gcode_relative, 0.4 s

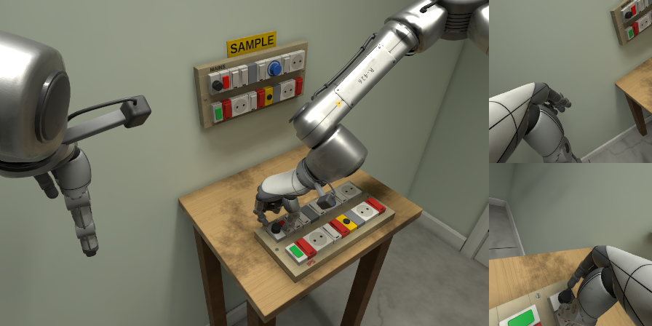R 526 30 60, 0 -1 -100, 81 59 -1, 18, tips 15 26 134, 16 73 135, 7 48 73, -11 43 68. L 502 364 315, 0 0 -100, -100 0 0, 104, tips 9 10 133, 25 -112 135, 6 -113 135, -11 -113 131. Base. Camera 140 355 605, 67 -43 -60, -56 -83 -2

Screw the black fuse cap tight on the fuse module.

T1 G91 G1 X0.0 Y0.4 Z0.1 A0.2 B-0.1 C5.8 S15.9
T1 M100 (thumb) 0.1 1.1 0.1
T1 M100 (middle) -0.9 -0.2 2.4
T1 M100 (ring) 0.0 0.2 1.2
T2 G91 G1 X0.0 Y0.1 Z0.0
